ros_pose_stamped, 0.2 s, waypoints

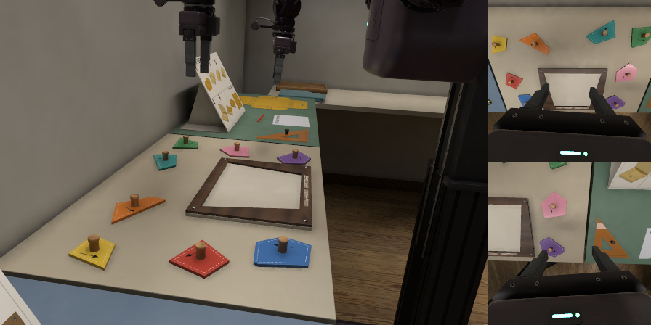R 351 -356 239, 6 1 -100, 11 -99 0, 87. L 505 11 287, 0 1 -100, -8 -100 -1, 79. Base. Camera 266 876 384, 13 -93 -33, -99 -16 5
right_pose: {position: {x: 0.3511, y: -0.3562, z: 0.2390}, orientation: {x: -0.998, y: -0.057, z: -0.032, w: 0.004}}
right_gripper: {position: 0.0874}
left_pose: {position: {x: 0.5051, y: 0.0112, z: 0.2867}, orientation: {x: -0.999, y: 0.042, z: 0.001, w: 0.003}}
left_gripper: {position: 0.0788}
base: {forward: 0.0000, left: 0.0000, turn_left: 0.000}

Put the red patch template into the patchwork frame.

right_pose: {position: {x: 0.3630, y: -0.3575, z: 0.2139}, orientation: {x: -0.990, y: -0.113, z: -0.086, w: 0.010}}
right_gripper: {position: 0.0474}
left_pose: {position: {x: 0.4931, y: 0.0476, z: 0.2592}, orientation: {x: -0.997, y: 0.081, z: 0.001, w: 0.003}}
left_gripper: {position: 0.0438}
base: {forward: 0.0001, left: 0.0000, turn_left: 0.000}
